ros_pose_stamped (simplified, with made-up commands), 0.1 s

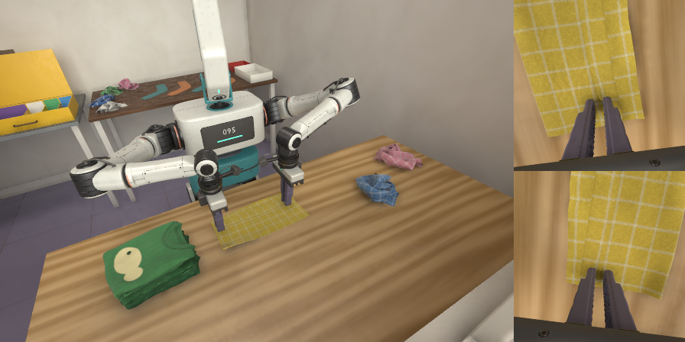R 373 -142 820, -3 0 -100, 100 0 -3, 13. L 373 115 821, -3 0 -100, -100 0 3, 13. Base. Camera 960 -233 1450, -75 31 -59, 42 91 -6
right_pose: {position: {x: 0.3732, y: -0.1419, z: 0.8199}, orientation: {x: -0.707, y: -0.707, z: 0.012, w: 0.012}}
right_gripper: {position: 0.0129}
left_pose: {position: {x: 0.3729, y: 0.1150, z: 0.8206}, orientation: {x: 0.706, y: -0.708, z: -0.011, w: 0.012}}
left_gripper: {position: 0.0130}
base: {forward: 0.0000, left: 0.0000, turn_left: 0.000}

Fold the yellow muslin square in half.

right_pose: {position: {x: 0.3734, y: -0.1419, z: 0.8143}, orientation: {x: -0.707, y: -0.707, z: 0.012, w: 0.013}}
left_pose: {position: {x: 0.3729, y: 0.1150, z: 0.8141}, orientation: {x: 0.706, y: -0.708, z: -0.012, w: 0.013}}
base: {forward: 0.0000, left: 0.0002, turn_left: 0.000}
